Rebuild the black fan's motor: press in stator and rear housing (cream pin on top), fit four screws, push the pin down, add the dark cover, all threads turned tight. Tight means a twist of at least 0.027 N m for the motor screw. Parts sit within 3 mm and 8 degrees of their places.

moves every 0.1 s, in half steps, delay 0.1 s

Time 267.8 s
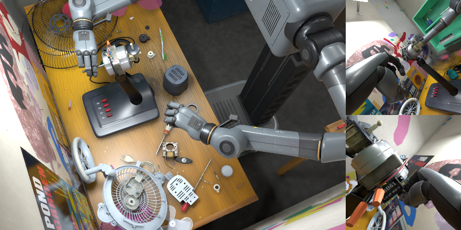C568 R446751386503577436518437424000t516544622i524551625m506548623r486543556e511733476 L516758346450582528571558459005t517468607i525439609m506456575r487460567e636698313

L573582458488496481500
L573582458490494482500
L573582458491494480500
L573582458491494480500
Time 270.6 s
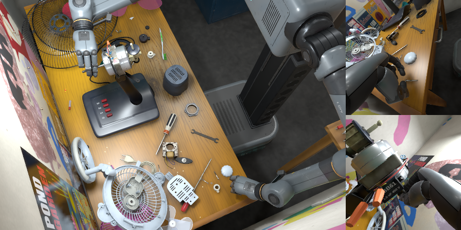C568 R446751386503577436518437424000t516544622i524551625m506548623r486543556e511733476 L584843310501600500591499459005t517468607i525439609m506456575r487460567e644719317

L500502500
hold
hold
L501504503499502502500
L501512503501504503500
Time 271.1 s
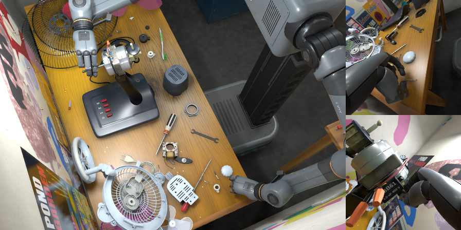C568 R446751386503577436518437424000t516544622i524551625m506548623r486543556e511733476 L584843310501600500591499459005t517468607i525439609m506456575r487460567e644720317

L501518503502504501500
L500518500500502500500
L500512500
hold
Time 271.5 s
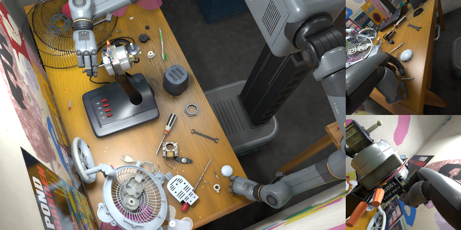C568 R446751386503577436518437424000t516544622i524551625m506548623r486543556e511733476 L584847310500600500590500457004t517468607i525439609m506456575r487460567e643723318

Lt500500501
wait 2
L500502500
L500504500
hold
L499504502t500501501
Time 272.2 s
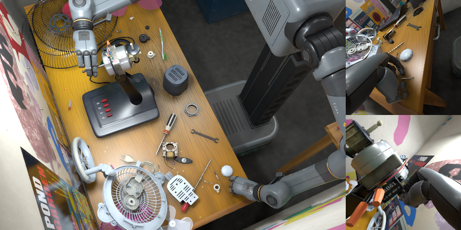C568 R446751386503577436518437424000t516544622i524551625m506548623r486543556e511733476 L584847310500600500590500457004t517468607i525439609m506456575r487460567e643724318

hold
Li500500501
hold
Lt500496501i500504501
Li500505500
Li500505500
Lt500497500i500505500
Li500505500
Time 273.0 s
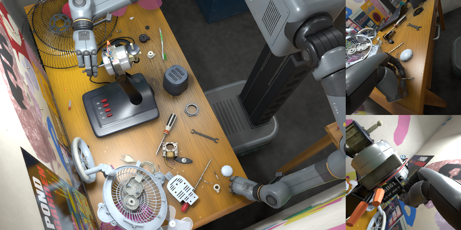C568 R446751386503577436518437424000t516544622i524551625m506548623r486543556e511733476 L584847310500600500590500457000t517465607i525444609m506456575r487460567e643724318

Lt500497500i500505500
Lt500497501
Lt500501500i500499500
L503504499t500499499i500501499m500500499r500500499
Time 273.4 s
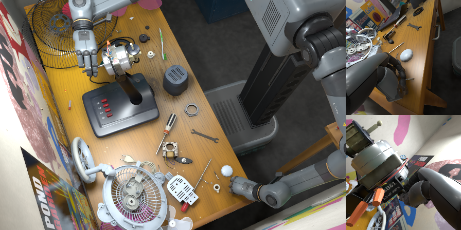C568 R446751386503577436518437424000t516544622i524551625m506548623r486543556e511733476 L584847310500600500590500457000t517462607i524449609m506456575r487460567e643724318

Lt501498499i500503498m500500497r500500497
hold
Lm500500497r500500497
Lm500500497r500500497
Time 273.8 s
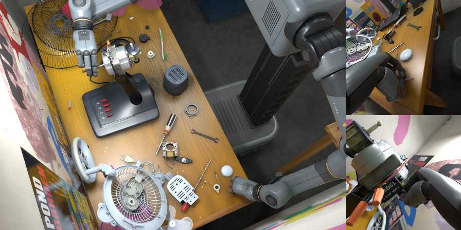C568 R446751386503577436518437424000t516544622i524551625m506548623r486543556e511733476 L584847310500600500590500457000t517462606i524449608m506456572r487460564e643724318

Lm500500497r500500497
hold
L502500501m500500497r500499497
L502498501
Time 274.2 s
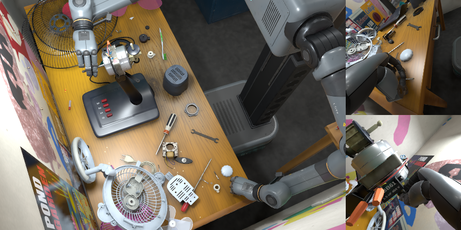C568 R446751386503577436518437424000t516544622i524551625m506548623r486543556e511733476 L584847310500600500590500457000t517462606i524449608m506456569r487460561e643724318

L500492500
L500486500i500503499m500499498r500499499
L500482500
L500478500
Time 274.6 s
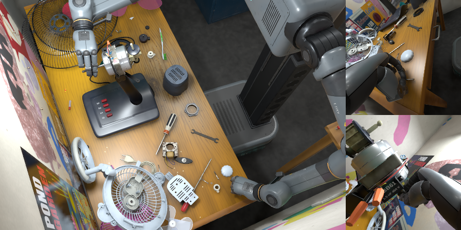C568 R446751386503577436518437424000t516544622i524551625m506548623r486543556e511733476 L584845310500600500590500457000t518462607i524449608m506455566r487458558e644721317

L500470500t500497499
L502462501
L502468501
hold
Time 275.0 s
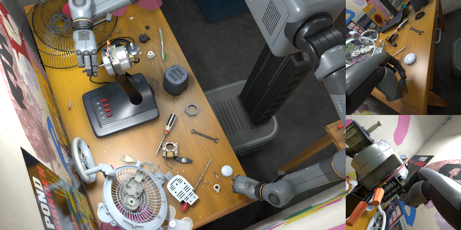C568 R446751386503577436518437424000t516544622i524551625m506548623r486543556e511733476 L584838310500600500590500457000t517462607i524450609m506455565r487458558e645715316

hold
L500500500
hold
L500486500
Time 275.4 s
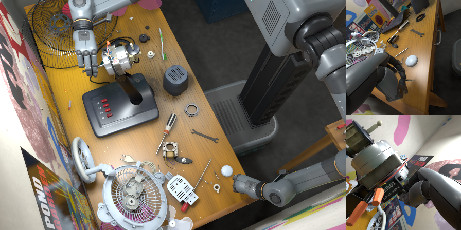C568 R446751386503577436518437424000t516544622i524551625m506548623r486543556e511733476 L584838310500600500590500457000t517462607i524450609m506455565r487458558e645714316

L499466502
L485450521500502504500
L463442545498506508500
L445440567495510511500
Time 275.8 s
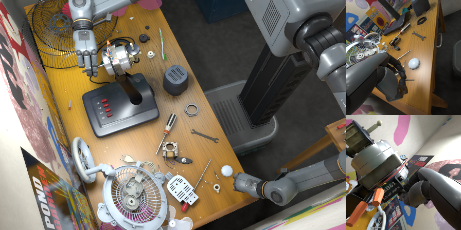C568 R446751386503577436518437424000t516544622i524551625m506548623r486543556e511733476 L582830313498600500590502456000t517462607i524450609m506455565r487458558e646706316

L433442579494512513500
L429444583492514516500
L427444582491518518500
L428442580490520520500
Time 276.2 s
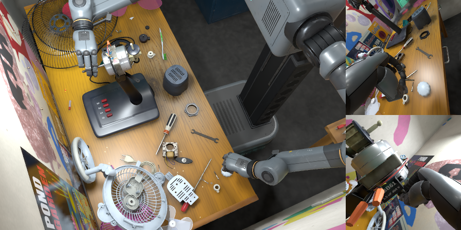C568 R446751386503577436518437424000t516544622i524551625m506548623r486543556e511733476 L567817330487599496585509447000t517462607i524450609m506455565r487458558e649705317

L426440579489522522500
L427438575486526522500
L424434571483532525500
L425434566480538525500
